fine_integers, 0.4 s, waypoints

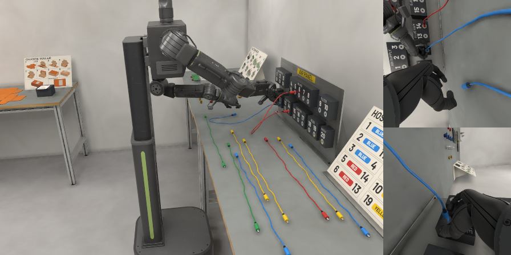R 634 112 93, 66 8 -75, -5 100 6, 13, tips 15 21 91, 14 57 92, 6 37 61, -8 35 53, -18 34 48. L 414 226 49, 41 60 -68, -86 51 -7, 13, tips 14 -21 90, 14 -58 91, 5 -37 62, -9 -33 55, -18 -33 50. Base. Camera 17 -1562 687, 7 92 -38, 99 -10 -5
63394,11194,9280,-258,24177,980,1336,1452,2123,9069,1441,5747,9165,553,3691,6118,-807,3456,5261,-1812,3357,4781,41407,22600,4948,-12048,20377,4393,1336,1428,-2138,9031,1417,-5767,9135,548,-3701,6192,-857,-3326,5496,-1829,-3298,4965,0,0,0

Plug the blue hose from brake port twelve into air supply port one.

53580,5923,16070,1106,24055,343,1343,1439,2132,9069,1397,5815,9124,553,3703,6258,-805,3435,5545,-1727,3256,4965,41378,22560,4966,-12047,20375,4393,1379,1475,-2124,9028,1414,-5769,9130,550,-3689,6176,-863,-3353,5466,-1807,-3296,4957,21,-2,-2
